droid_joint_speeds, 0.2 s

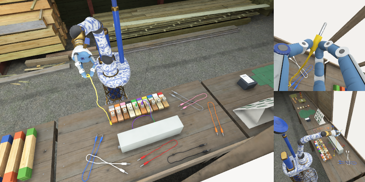R joints 31 6 12 70 30 36 57, 651 -134 667, 95 -1 -30, 0 -100 2, 6, tips 0 -23 146, 7 1 148, -3 1 145. Torso joints 577. Base. Camera 1153 -43 1092, -61 17 -77, 31 95 -3

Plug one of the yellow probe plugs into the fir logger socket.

[0.00, -0.03, 0.00, 0.02, 0.01, 0.00, -0.01, 0.92, 0.000, 0.000, 0.000, 0.000, 0.000, 0.000, 0.000, 0.000, 0.000, 0.000, 0.002, -0.001, 0.00]
